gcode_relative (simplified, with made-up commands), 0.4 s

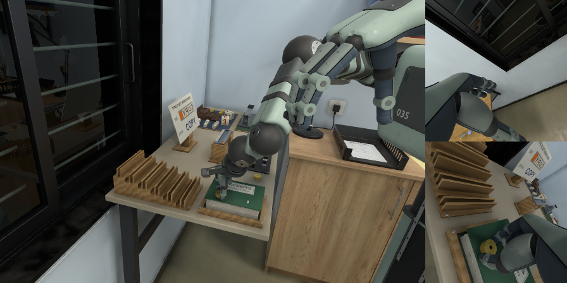R 509 -141 886, -1 0 -100, 7 -100 0, 10, tips 13 24 104, 13 55 105, 6 38 53, -8 36 47. L 493 243 1244, 0 0 -100, -100 0 0, 81, tips 13 10 103, 18 -89 104, 3 -89 105, -11 -90 102. Base. Camera 662 471 1315, -17 -90 -40, -98 15 8

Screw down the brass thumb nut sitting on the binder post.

T1 G91 G1 X0.8 Y0.9 Z-0.4 A-0.1 B-0.1 C-25.4 S10.5
T1 M100 (thumb) -2.4 -8.7 2.2
T1 M100 (index) -1.0 8.9 2.0
T2 G91 G1 X0.4 Y0.2 Z-0.2
